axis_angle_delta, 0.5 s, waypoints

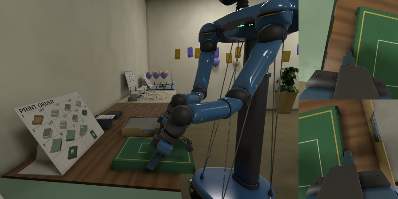R 604 28 32, 43 -25 -87, -50 -87 0, 0. L 733 251 34, 43 -25 -87, -50 -87 0, 0. Base. Camera 934 773 395, -36 -91 -19, -93 37 -4

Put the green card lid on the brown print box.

right position: 0.4 0.6 1.8; rotation: 0.57 -0.16 0.80 0.5; gripper: 0.0
left position: -0.4 -0.7 1.7; rotation: -0.13 0.38 0.92 0.3
base: 0.0 0.0 0.0
